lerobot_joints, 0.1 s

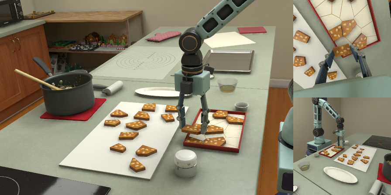R joints -8 2 -5 129 0 49 -74, 364 21 60, 1 0 -100, -98 21 -1, 64. Torso joints 322. Base. Camera 130 945 574, 36 -85 -39, -93 -36 -8
{"j1.pos": -8.2, "j2.pos": 1.7, "j3.pos": -4.7, "j4.pos": 129.0, "j5.pos": 0.1, "j6.pos": 48.7, "j7.pos": -74.3, "grip.pos": 46, "t1.pos": 322.0, "forward.pos": 0.0, "left.pos": 0.0, "turn_left.pos": 0.0}

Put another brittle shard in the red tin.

{"j1.pos": -7.0, "j2.pos": -3.7, "j3.pos": -5.6, "j4.pos": 135.4, "j5.pos": -0.6, "j6.pos": 48.2, "j7.pos": -93.5, "grip.pos": 43, "t1.pos": 322.0, "forward.pos": 0.0, "left.pos": -0.1, "turn_left.pos": 0.0}
